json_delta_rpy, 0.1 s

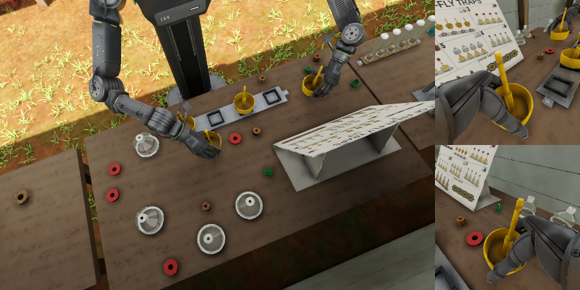R 582 -71 70, -14 48 -87, 96 28 0, 81, tips 13 -13 102, 18 83 106, 3 81 105, -10 79 102, -23 79 90. L 512 380 65, -21 -45 -87, -91 42 0, 81, tips 13 13 102, 18 -84 106, 3 -79 106, -11 -77 102, -23 -77 91. Base. Camera 915 -108 841, -38 7 -92, 36 93 -8

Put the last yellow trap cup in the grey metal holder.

{"right": {"position": {"x": -12.6, "y": 15.5, "z": 9.2}, "rotation": {"roll": 0.0, "pitch": -0.5, "yaw": -1.7}, "grip": 0.85, "thumb": {"thumb_x": 1.0, "thumb_y": 1.1, "thumb_z": 0.1}, "index": {"index_x": -0.8, "index_y": -1.2, "index_z": 0.1}, "middle": {"middle_x": -0.5, "middle_y": -1.1, "middle_z": 0.0}}, "left": {"position": {"x": -2.9, "y": -22.6, "z": 4.1}, "rotation": {"roll": -0.4, "pitch": 0.0, "yaw": 1.5}, "grip": 0.83}}
